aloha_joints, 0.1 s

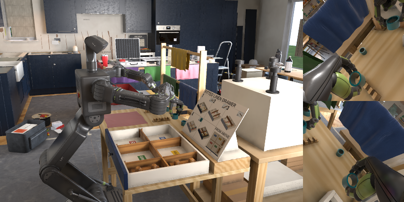R joints 80 45 -81 107 55 -69 52, 528 -138 138, 0 1 -100, 97 25 0, 35, tips 15 20 124, 24 70 126, 6 70 125, -10 43 56, -22 42 51. L joints 89 41 -93 105 62 -59 47, 526 100 136, -1 0 -100, -91 42 0, 34, tips 15 -21 124, 24 -71 125, 6 -69 125, -10 -43 56, -22 -42 51. Torso joints 376. Base. Camera -246 -1625 717, 36 89 -28, 93 -37 0
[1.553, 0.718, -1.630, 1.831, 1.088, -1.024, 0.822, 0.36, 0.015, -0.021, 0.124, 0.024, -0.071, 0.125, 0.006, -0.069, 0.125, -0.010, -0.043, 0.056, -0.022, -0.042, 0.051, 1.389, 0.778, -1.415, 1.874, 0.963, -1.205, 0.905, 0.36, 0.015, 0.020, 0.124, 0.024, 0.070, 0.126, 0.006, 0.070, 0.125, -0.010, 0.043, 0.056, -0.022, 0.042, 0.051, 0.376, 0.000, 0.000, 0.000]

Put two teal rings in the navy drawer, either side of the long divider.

[1.554, 0.714, -1.630, 1.831, 1.087, -1.027, 0.825, 0.20, 0.017, -0.034, 0.121, 0.023, -0.063, 0.124, 0.006, -0.064, 0.123, -0.010, -0.043, 0.056, -0.022, -0.042, 0.051, 1.388, 0.782, -1.414, 1.876, 0.965, -1.202, 0.903, 0.21, 0.016, 0.034, 0.121, 0.023, 0.062, 0.124, 0.006, 0.062, 0.123, -0.010, 0.044, 0.056, -0.021, 0.042, 0.051, 0.376, 0.000, -0.003, -0.002]
